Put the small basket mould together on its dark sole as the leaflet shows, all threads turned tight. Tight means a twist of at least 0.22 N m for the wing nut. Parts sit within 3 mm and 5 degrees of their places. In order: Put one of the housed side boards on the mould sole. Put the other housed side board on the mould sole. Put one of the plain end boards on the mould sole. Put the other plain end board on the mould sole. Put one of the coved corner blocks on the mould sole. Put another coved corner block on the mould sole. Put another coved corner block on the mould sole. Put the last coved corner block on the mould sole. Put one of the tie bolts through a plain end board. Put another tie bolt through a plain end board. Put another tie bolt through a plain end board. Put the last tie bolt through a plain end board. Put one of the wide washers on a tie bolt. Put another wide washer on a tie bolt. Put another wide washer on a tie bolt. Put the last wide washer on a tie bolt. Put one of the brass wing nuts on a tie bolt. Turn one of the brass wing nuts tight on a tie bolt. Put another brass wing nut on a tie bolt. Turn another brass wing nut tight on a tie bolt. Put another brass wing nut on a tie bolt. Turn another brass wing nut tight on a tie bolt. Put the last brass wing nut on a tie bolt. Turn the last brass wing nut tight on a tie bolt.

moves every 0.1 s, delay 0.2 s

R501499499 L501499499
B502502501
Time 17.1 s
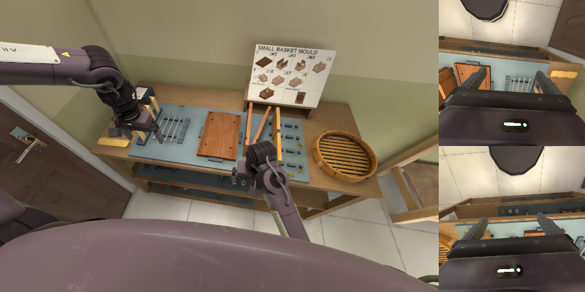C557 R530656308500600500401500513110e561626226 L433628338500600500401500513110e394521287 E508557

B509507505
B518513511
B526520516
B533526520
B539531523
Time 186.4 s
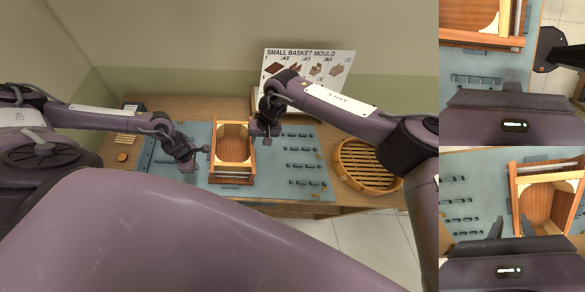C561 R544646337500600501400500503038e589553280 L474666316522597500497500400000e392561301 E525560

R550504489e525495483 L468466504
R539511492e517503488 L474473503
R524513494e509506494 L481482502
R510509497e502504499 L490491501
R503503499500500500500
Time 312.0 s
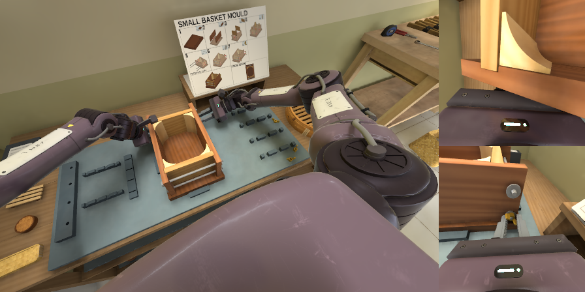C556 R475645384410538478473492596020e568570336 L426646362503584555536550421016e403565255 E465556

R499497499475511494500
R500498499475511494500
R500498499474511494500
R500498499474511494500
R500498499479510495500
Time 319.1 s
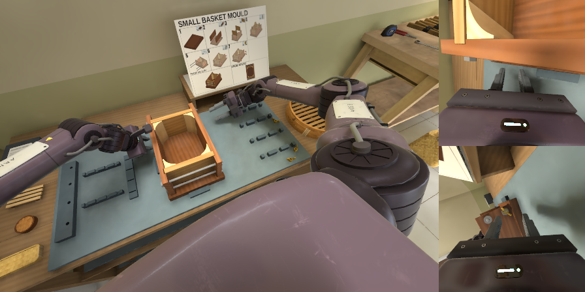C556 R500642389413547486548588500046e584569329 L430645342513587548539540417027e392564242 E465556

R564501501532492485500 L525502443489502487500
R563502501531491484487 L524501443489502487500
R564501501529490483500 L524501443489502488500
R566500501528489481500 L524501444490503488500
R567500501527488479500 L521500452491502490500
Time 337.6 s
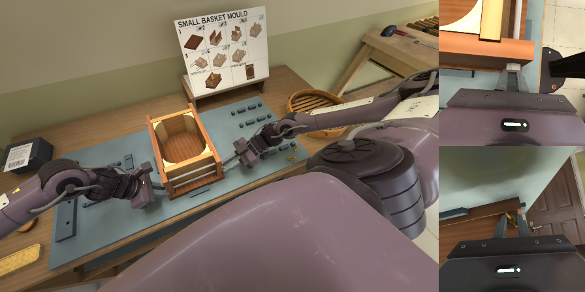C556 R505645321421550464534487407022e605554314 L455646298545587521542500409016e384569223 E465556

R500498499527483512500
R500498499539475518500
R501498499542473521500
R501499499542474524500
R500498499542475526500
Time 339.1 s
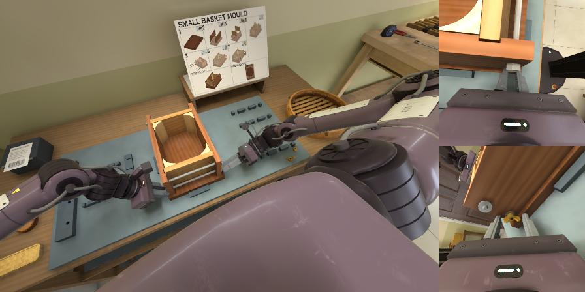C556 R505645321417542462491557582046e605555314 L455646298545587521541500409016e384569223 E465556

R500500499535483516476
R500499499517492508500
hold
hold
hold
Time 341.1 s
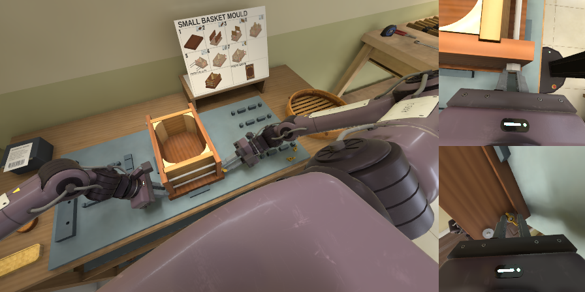C556 R505645321418544463556574464023e605555314 L455646298545587521541500409016e384569223 E465556

R499499499458526478500
R499499499457527480500
R499499499477515489500
R500499499512492505500
R500499499536477517523
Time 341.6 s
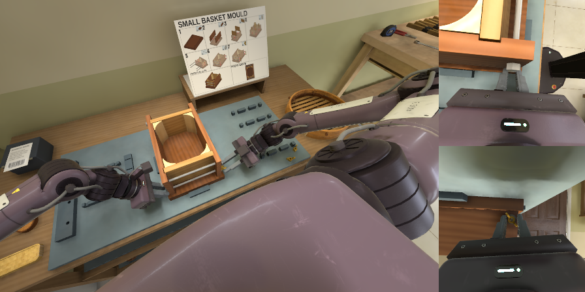C556 R505645321421550464541498409023e605554314 L454646298545587521542500409016e384569223 E465556

R501499499543473522500
R501498499544473525500
R501498499544474527500
R501498499544475526500
R500499499545476523500
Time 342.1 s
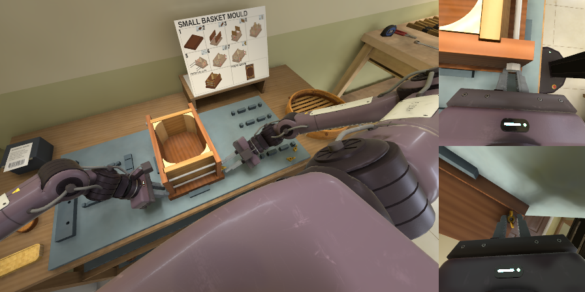C556 R505645321419545463559567455025e605554314 L455646298545587521541500409016e384569223 E465556

R499499498546477522500
R500499498547477521500
R500499499547477521500
R498499498547476521500
R498500498547476521500
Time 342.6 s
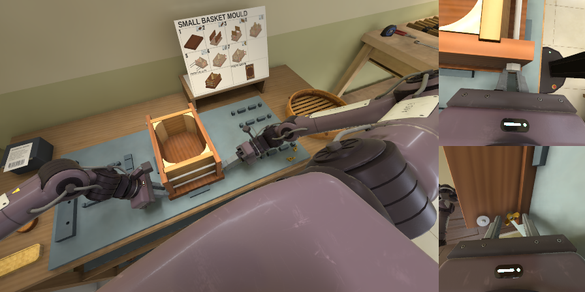C556 R505644321417542462521585548045e605555314 L455646298545587521541500409016e384569223 E465556

R499500498547477521500
R500500499547477521500
R500499499547477521500
R500499499536482516477
R500499499517491507500
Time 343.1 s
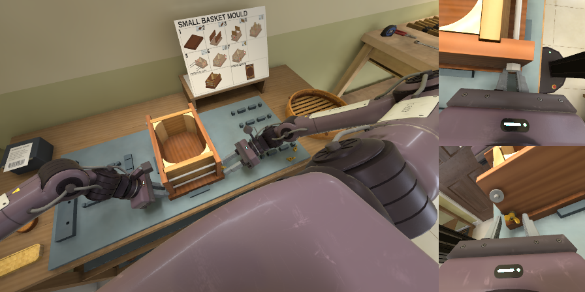C556 R505645321417541462464513593045e605555314 L455646298545587521541500409016e384569223 E465556

hold
hold
R500499498500500500500
hold
hold
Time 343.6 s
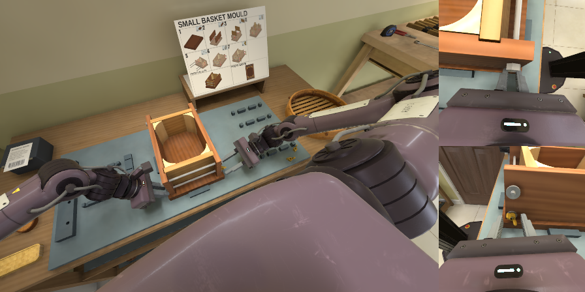C556 R505645321417542462453488588024e605555314 L455646298545587521541500409016e384569223 E465556

hold
R500500499490505495500
R499501499471515487500
R499501499458522481500
R500500499454523479500
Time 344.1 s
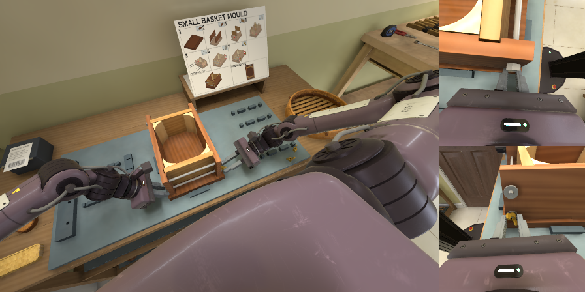C556 R505645321417542462462510592023e605555314 L455646298545587521542500409016e384569223 E465556

R500499498453523479500
R500499498453524479500
R500499498453524479500
R500499499453523479500
R500499499453523479500
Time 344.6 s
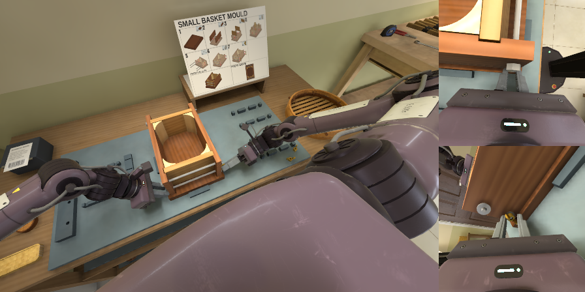C556 R505645321417541462519584551023e605555314 L455646298545587521541500409016e384569223 E465556

R500499499454523479500
R500499499455524477500
R499500498456525474500
R499500498457526474500
R499500499457527475500
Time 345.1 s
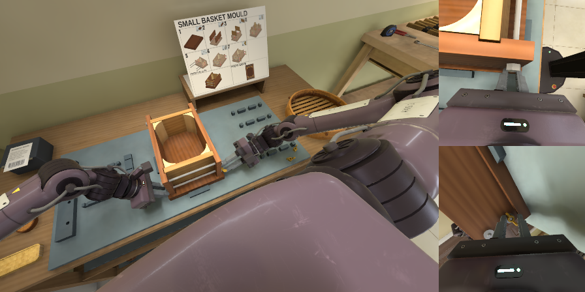C556 R505645321419545463558570459023e605555314 L455646298545587521541500409016e384569223 E465556

R499500499456527476500
R500499499456527479500
R500499499466522484500
R500499498484511492500
R500499499496503498500
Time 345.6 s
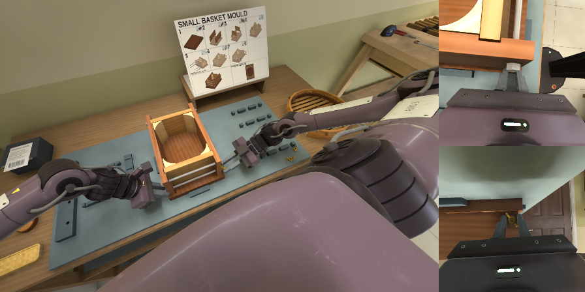C556 R504645321421550464537492408023e605554314 L455646298545587521542500409016e384569223 E465556

hold
hold
R500499499518488508523
R500499499537477517500
R500499499543473521500
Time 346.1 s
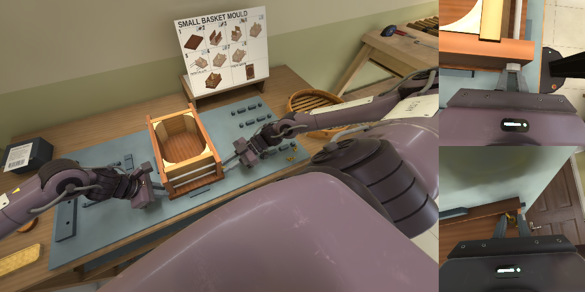C556 R505645321421550464541500409022e605553314 L455646298545587521542500409016e384569223 E465556

R501498499542474523500
R501498499542475525500
R501499499542475526500
R500499498543476524500
R499499498545477522500
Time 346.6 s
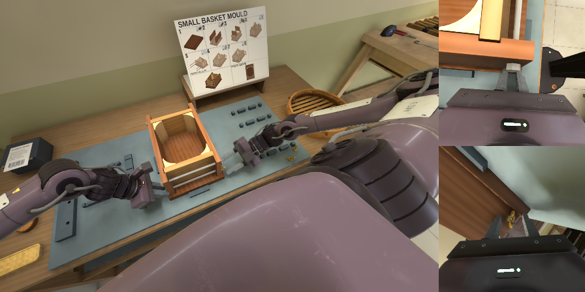C556 R505645321418543462555578469046e605555314 L455646298545587521541500409016e384569223 E465556

R500499498545477521500
R500499498546477520500
R499499498546478520500
R498499498545478521500
R498500498545477521500
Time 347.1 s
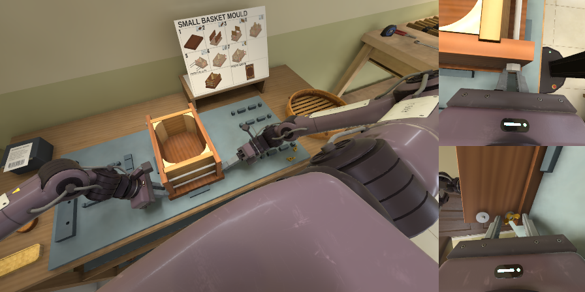C556 R505645321417542462513580559046e605555314 L455646298545587521541500409016e384569223 E465556

R499500498546477520500
R499499499546478520500
R500499499543479519477
R500499499526487512500
R500499499509496504500
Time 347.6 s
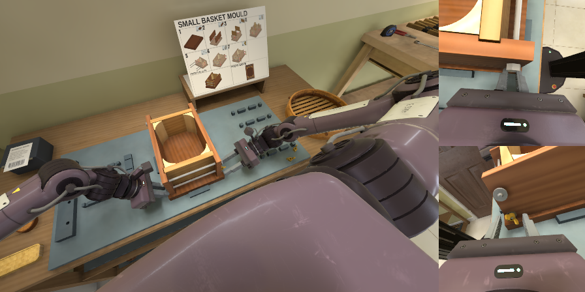C556 R504645321417541462460505592046e605556314 L455646298545587521541500409016e384569223 E465556

hold
hold
hold
R500500499497501498500
R500500499481509491500
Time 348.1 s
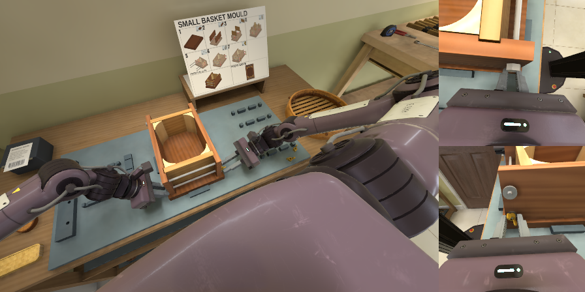C556 R504645321417541462457496590023e605555314 L455646298545587521541500409016e384569223 E465556

R499501499464518484500
R500501499456522481500
R500500498455523480497
R500499498455522479490
R500498499454522479490
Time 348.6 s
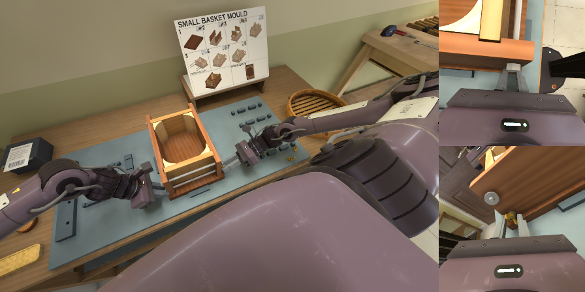C556 R504645321417541462493559580023e604556314 L455646298545587521541500409016e384569223 E465556

R500498499454523480497
R500500499455523479503
R500502498455522479500
R500502498455523478500
R500500499456524476500
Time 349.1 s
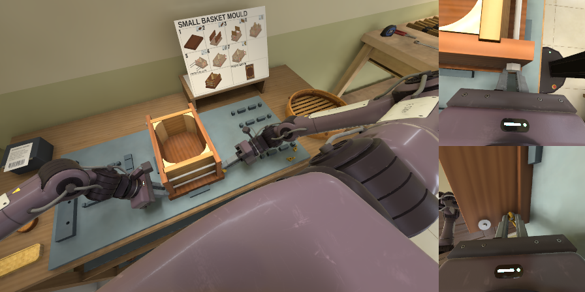C556 R504645321417541462544590501022e604556314 L455646298545587521541500409016e384569223 E465556

R500500499458524474500
R500500498458525474500
R500500498458526476500
R499499498458526479500
R499499499463523483500
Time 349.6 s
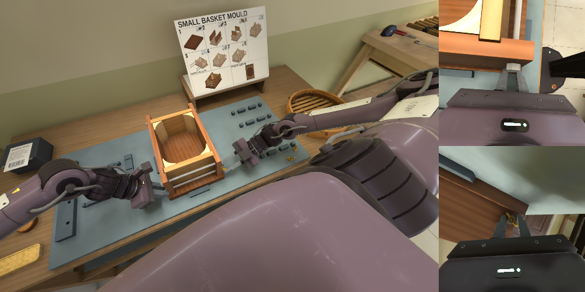C556 R504645321421549464554530422023e605554314 L455646298546587521541500409016e384569223 E465556

R499499499494504497500
R500499499527483512523
R501498499541474520500
R502498500544473524500
R502498500544474526500
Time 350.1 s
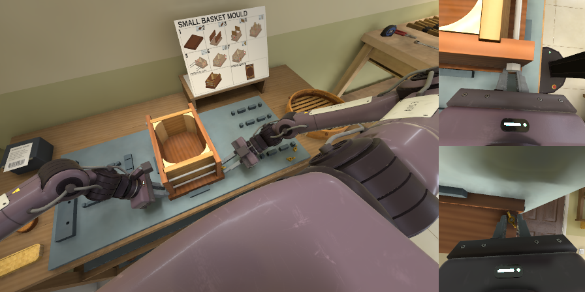C556 R504645321421549463557536426022e605554314 L455646298545587521541500409016e384569223 E465556

R501498499543475527500
R500499499544476525500
R499499498546477522500
R500499498547477521500
R500499498547477521500
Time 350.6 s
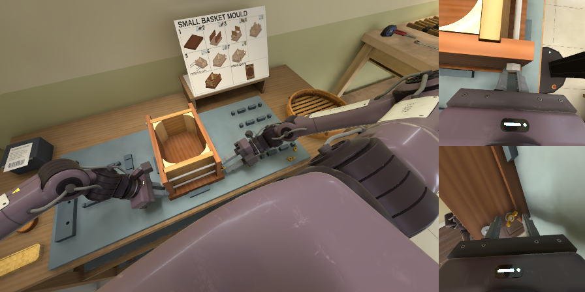C556 R505645321417541462541591510046e605555314 L455646298545587521541500409016e384569223 E465556

R499499498547477521500
R498499498547477521500
R498500498547477521500
R498500498547477521500
R499500499547477520500
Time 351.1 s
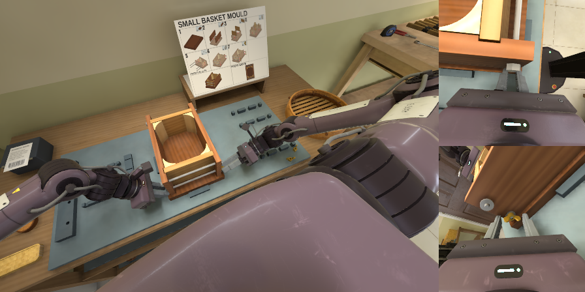C556 R504645321417541462486550586046e605556314 L455646298545587521541500409016e384569223 E465556

R500499499544478519477
R500499499528486512500
hold
hold
R500499498500500500500
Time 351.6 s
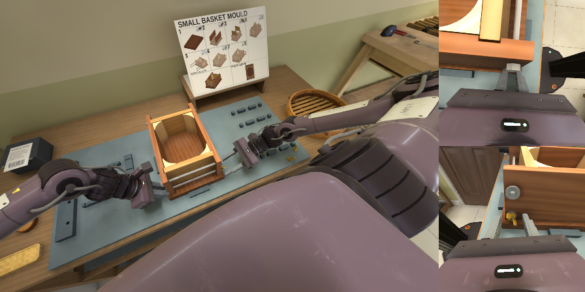C556 R504645321417541462453487588031e605556314 L455646298545587521541500409016e384569223 E465556

hold
R500500499497502499500
R500500499480510491500
R500501498462518483500
R500500499455522480500
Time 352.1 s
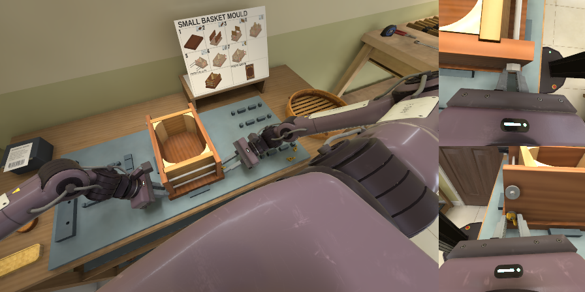C556 R504645321417541462459501591023e604556314 L455646298545587521541500409016e384569223 E465556

R500500499454523479500
R500499498453523479500
R500499498453523479500
R500499499453523479500
R499498499453524478500
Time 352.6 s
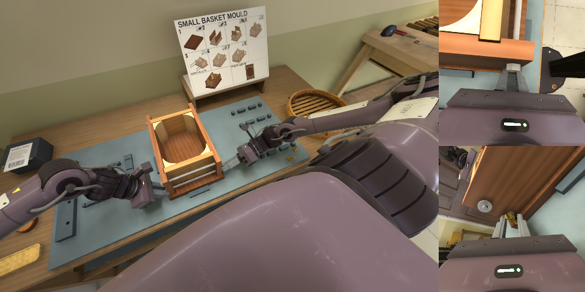C556 R504645321417541462512580559023e604556314 L455646298545587521541500409016e384569223 E465556

R499499499454523478497
R500499499454523479508
R500500499455525477500
R500500498456526473500
R500500498456526473500
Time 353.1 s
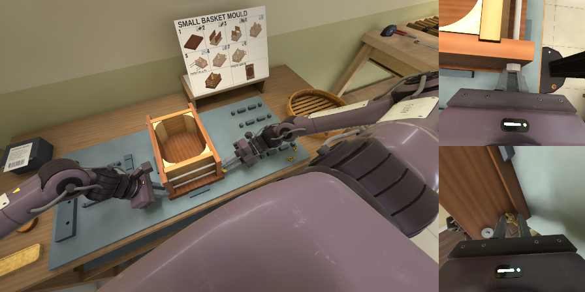C556 R504645321418543463555577467024e605556314 L455646298545587521541500409016e384569223 E465556

R499500498456526476510
R499499498459525479500
R500499499475516487490
hold
hold
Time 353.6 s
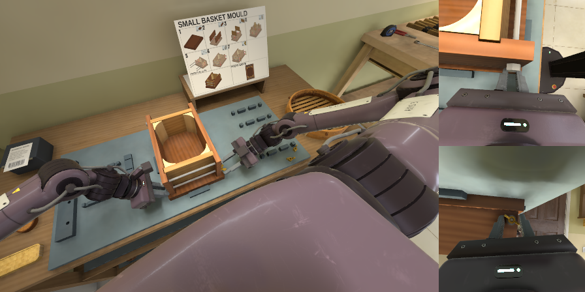C556 R504645321421550464546508411033e605554314 L455646298546587521541500409016e384569223 E465556

R500499499500500500513
hold
hold
hold
hold
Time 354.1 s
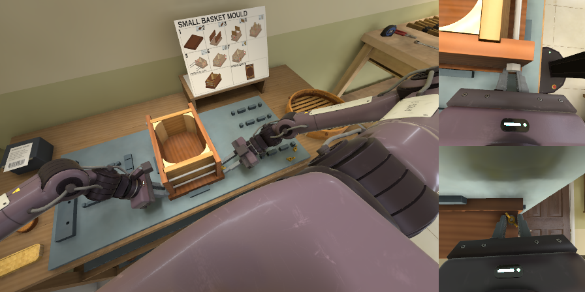C556 R504645321421550464545507411039e605554314 L455646298546587521541500409016e384569223 E465556

hold
R500499498502499501500
R501498499515491507500
R502498499530481513476
R501498499526484511500
R500498499511493505500
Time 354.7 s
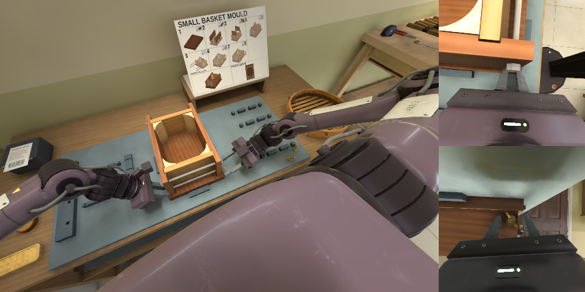C556 R504645321421550464552524418046e605553314 L455646298545587521541500409016e384569223 E465556

R500499499
hold
hold
hold
R499500498489507495500
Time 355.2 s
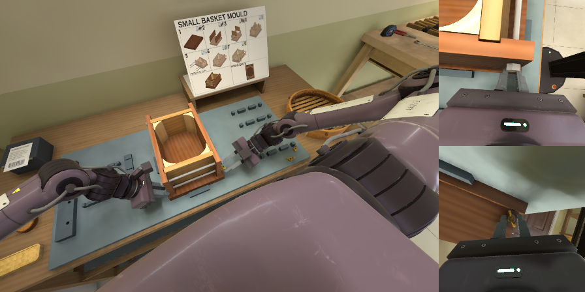C556 R505645321421550464558541430022e605553314 L455646298545587521541500409016e384569223 E465556

R498501498475516488500
R499501498469520485500
R499500499470519486500
R500499499494504497500
R500499499524485511523
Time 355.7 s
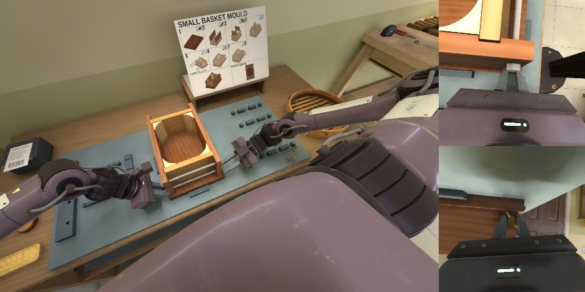C556 R504645321421550464543503410023e605553314 L455646298545587521541500409016e384569223 E465556

R501498499540475520500
R502498500544473523500
R503498500544474525500
R501498499543474527500
R500499498544475525500
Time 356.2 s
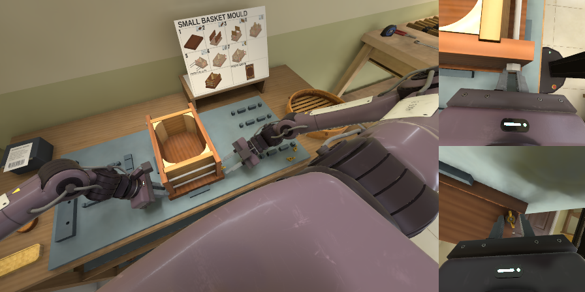C556 R505645322419547464559557443046e605554314 L455646298545587521541500409016e384569223 E465556

R499499498546476522500
R499499498547477521500
R500499499547477521500
R500499498547477521500
R498499498547477521500
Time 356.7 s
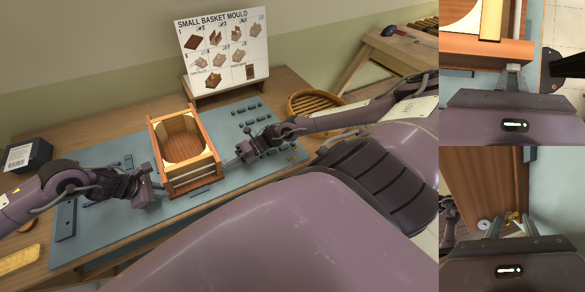C556 R505645321417542462529589535046e605555314 L455646298545587521541500409016e384569223 E465556

R498499498547476521500
R498500498547476520500
R498500499547477520500
R499499498546478520476
R500499498531484514500
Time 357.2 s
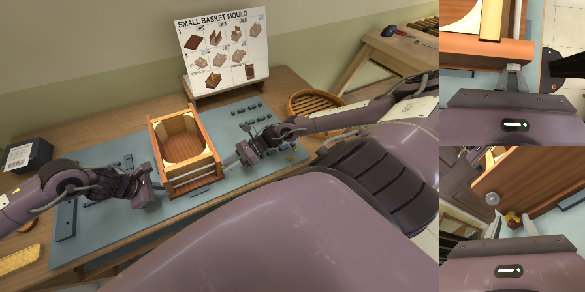C556 R504645321417542462472527592046e605556314 L455646298545587521541500409016e384569223 E465556

hold
R500499499502499501500
R500499499
hold
R500499499499501499500
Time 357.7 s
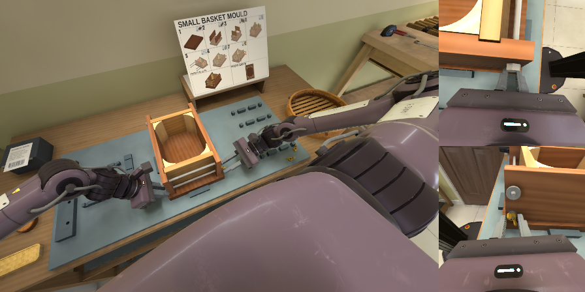C556 R504645321417542462454487588022e605555314 L455646298545587521541500409016e384569223 E465556

R500500499484508493500
R500501498465517485500
R499501498456522480500
R500500499454523479497
R500499499453524479508
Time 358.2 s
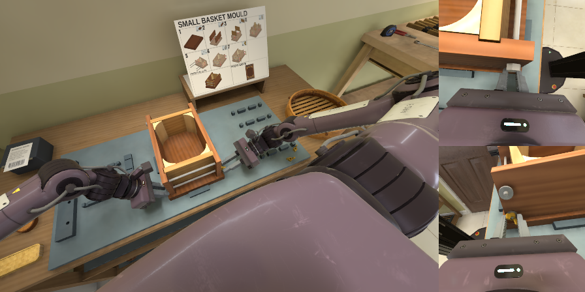C556 R504645321417541462470525592023e604556314 L455646298545587521541500409016e384569223 E465556

R500499499453524479500
R500499499453523479500
R500499499453523479500
R500499499454524479500
R500499499454524479500
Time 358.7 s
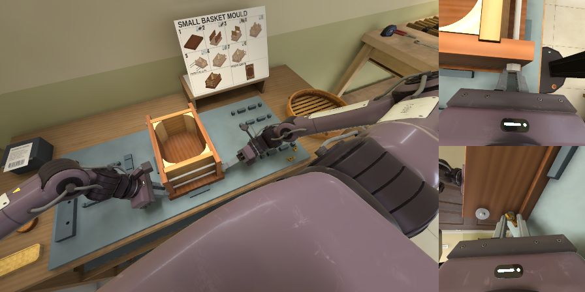C556 R504645321417541462527589537022e604556314 L455646298545587521541500409016e384569223 E465556

R500500499454524477500
R499500498456525474500
R499500498457526473500
R499500498457527475500
R499499499456527478500
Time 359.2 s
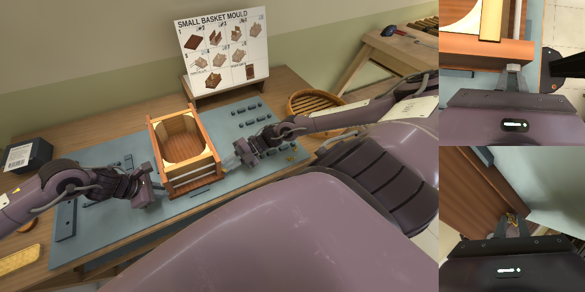C556 R504645321419547464559559445021e605554314 L455646298546587521541500409016e384569223 E465556

R499499499458526480500
R499499499486509493500
R499498499521487510525
R501498499540475520500
R503498500544473523500
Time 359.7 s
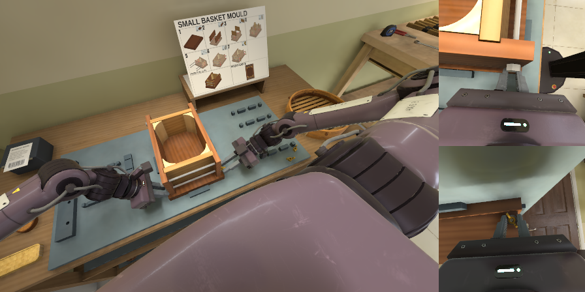C556 R504645321421550464545506411021e605553314 L455646298545587521541500409016e384569223 E465556

R503499500543474525500
R502498499543475526500
R500498498544475525500
R499499499546476523500
R499499499547477521500
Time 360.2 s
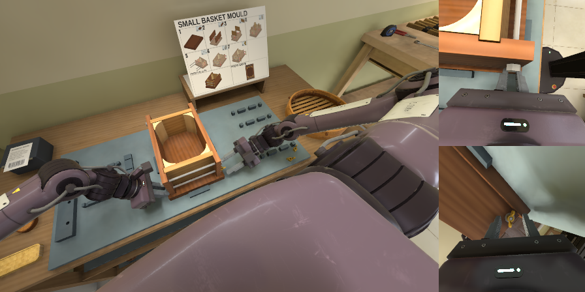C556 R505645321418543463553582477046e605555314 L455646298545587521541500409016e384569223 E465556

R500499498547477521500
R500499498547476521500
R498500498547477521500
R497499498547477521500
R497499498547477520500
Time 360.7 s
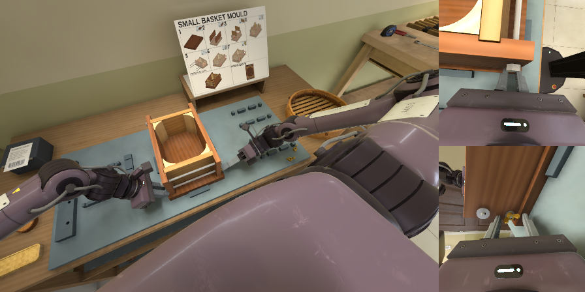C556 R505645321417541462506574567046e605555314 L455646298545587521541500409016e384569223 E465556

R498499498547477520500
R499500498546477520475
R500500499531484514500
R500499499512494505500
hold
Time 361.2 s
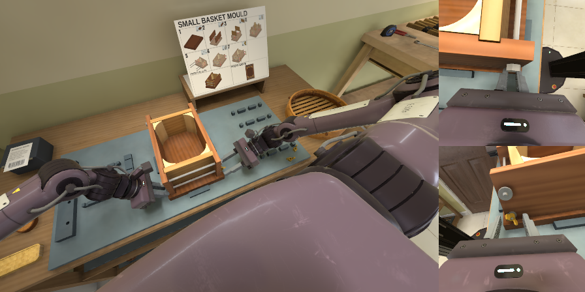C556 R504645321417542463456492589046e605556314 L455646298545587521541500409016e384569223 E465556

R500499498500500500500
hold
R500499499499500500500
R500500499484508493500
R500501499465518484500
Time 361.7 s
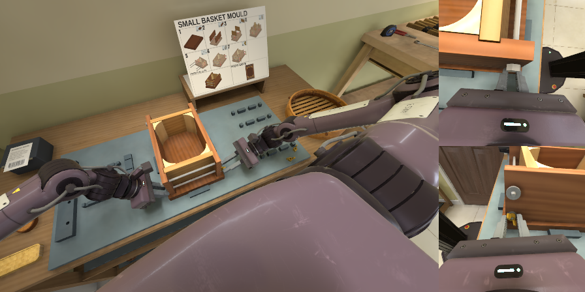C556 R504645321417541462454488588021e605556314 L455646298545587521541500409016e384569223 E465556

R500501499456522480500
R499499499454523479500
R499499499453523479500
R500499499453524479500
R500499499454524479500
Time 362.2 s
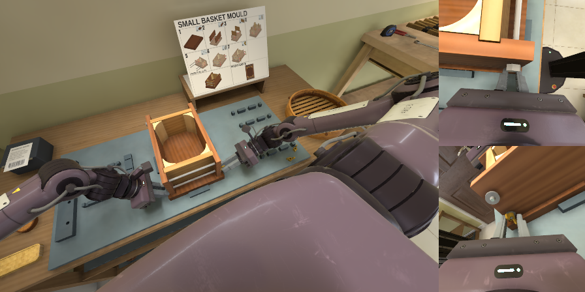C556 R504645321417542462493559581022e604556314 L455646298545587521541500409016e384569223 E465556

R500499499454524479500
R500499499453524479500
R500499499453524479500
R500499499455524477500
R500500499456525474500
